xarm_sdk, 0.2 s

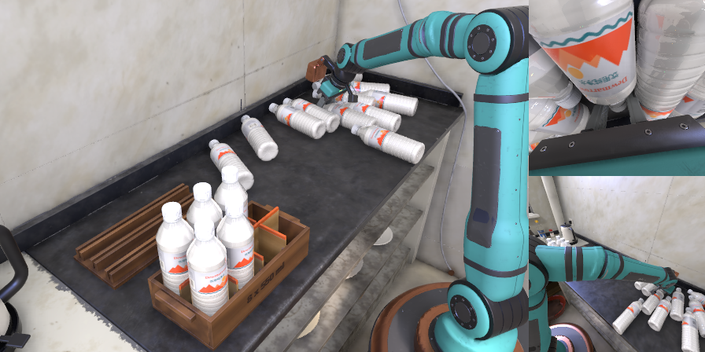R 647 -516 33, 44 -16 -88, 35 94 0, 31. Camera 265 849 676, 33 -76 -55, -91 -41 1
arm.set_servo_cartesian([646.9, -516.2, 33.2, 179.8, 27.8, 159.2])
arm.set_gripper_position(238)

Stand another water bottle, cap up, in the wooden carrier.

arm.set_servo_cartesian([646.3, -516.0, 42.4, 179.9, 27.8, 159.1])
arm.set_gripper_position(206)
